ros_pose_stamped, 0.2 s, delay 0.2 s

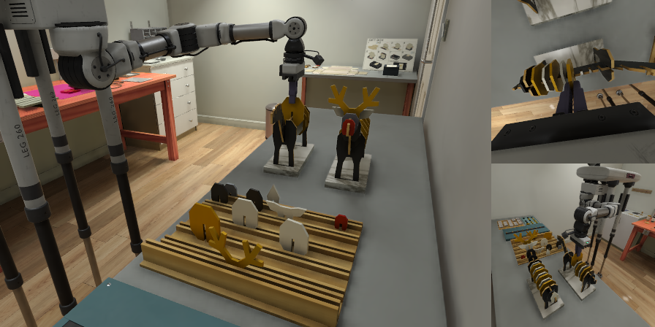R 660 436 228, 0 0 -100, 1 -100 0, 4. Base. Camera 955 -640 493, -37 83 -41, 92 40 -2
pose: {position: {x: 0.6602, y: 0.4355, z: 0.2278}, orientation: {x: 1.000, y: 0.007, z: 0.001, w: 0.002}}
gripper: {position: 0.0044}
base: {forward: 0.0000, left: 0.0000, turn_left: 0.000}

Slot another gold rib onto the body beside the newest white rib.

pose: {position: {x: 0.6597, y: 0.4357, z: 0.1850}, orientation: {x: 1.000, y: 0.007, z: -0.002, w: 0.004}}
gripper: {position: 0.0004}
base: {forward: 0.0002, left: 0.0001, turn_left: 0.000}
